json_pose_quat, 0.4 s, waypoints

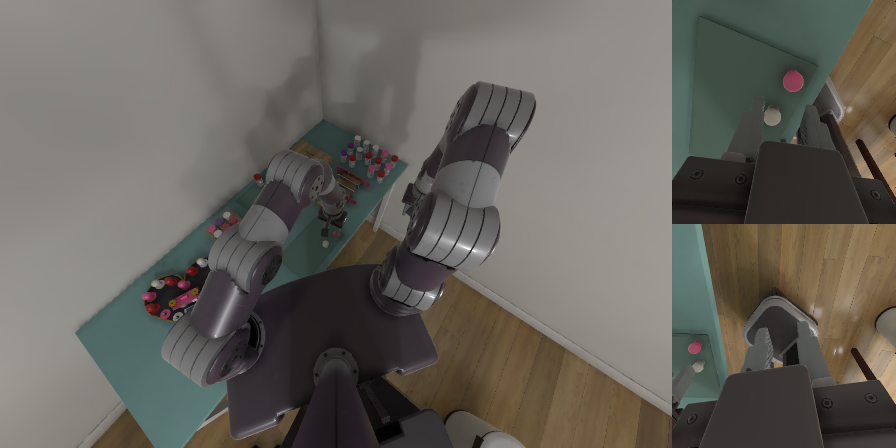R 297 -387 203, 0 0 -100, -65 -76 0, 28. L 373 -124 95, 0 1 -100, -69 -72 -1, 40. Base. Head -17 63. Camera 2 -22 888, 43 -13 -89, -30 -95 0
{"right": {"position": [0.297, -0.387, 0.203], "rotation": [0.000, -0.939, 0.343, 0.002], "gripper": 0.028}, "left": {"position": [0.373, -0.124, 0.095], "rotation": [0.005, -0.927, 0.374, 0.003], "gripper": 0.040}, "base": [0.000, 0.000, 0.000], "head": [-0.302, 1.101]}

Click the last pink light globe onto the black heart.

{"right": {"rotation": [0.001, -0.939, 0.344, 0.004]}, "left": {"position": [0.375, -0.139, 0.067], "rotation": [0.001, -0.922, 0.386, -0.002], "gripper": 0.041}}
